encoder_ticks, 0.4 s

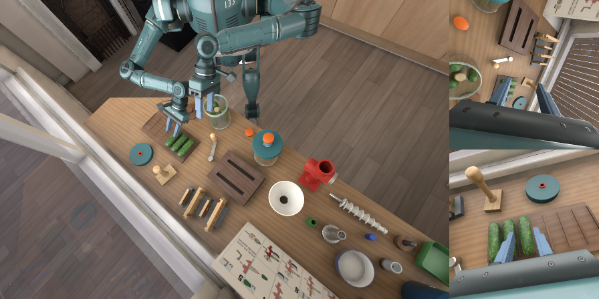R joints 64 36 -73 109 -153 106 94, 530 -211 76, 55 -41 -72, -58 -81 2, 38. L joints 113 17 -92 89 -97 76 139, 549 -8 282, 54 -16 -83, 74 -38 55, 53. Torso joints 408. Base. Camera 906 170 885, -33 -15 -93, -7 99 -14
2776,2457,1220,3286,303,3255,3115,38,3335,2247,998,3061,948,2914,3633,53,408,0,0,2048

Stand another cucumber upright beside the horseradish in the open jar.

2775,2457,1219,3285,303,3254,3115,38,3364,2226,964,3030,860,2886,3764,53,409,0,0,2048
